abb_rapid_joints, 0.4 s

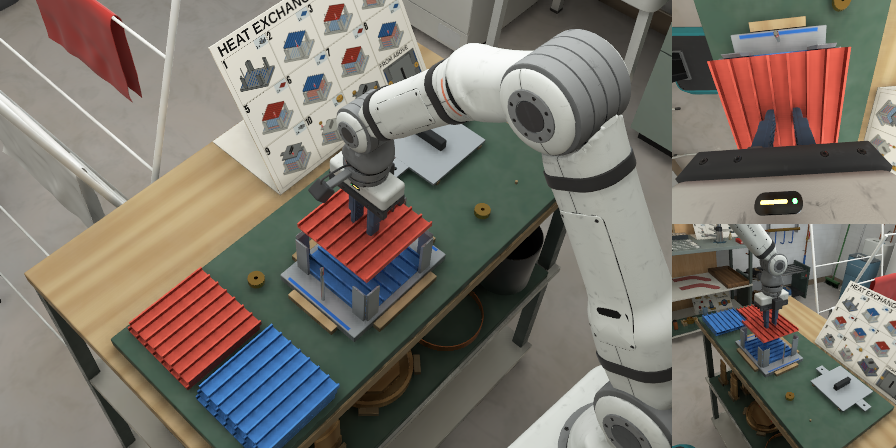R joints 0 29 110 0 41 -95, 561 -1 999, 1 0 -100, 100 8 1, 23. Torso joints 576. Base. Camera -12 539 2047, 46 -38 -80, -65 -76 -1
MoveAbsJ [0.2,29.3,109.7,0.2,40.7,-94.9], vmax, fine, tool0;
g_MoveTo 23.2;
Set_torso [576.3];
Set_base [0.0,0.0,0.0];

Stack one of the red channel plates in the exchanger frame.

MoveAbsJ [0.1,33.0,110.6,0.3,36.1,-94.9], vmax, fine, tool0;
g_MoveTo 13.0;
Set_base [0.2,0.0,0.0];
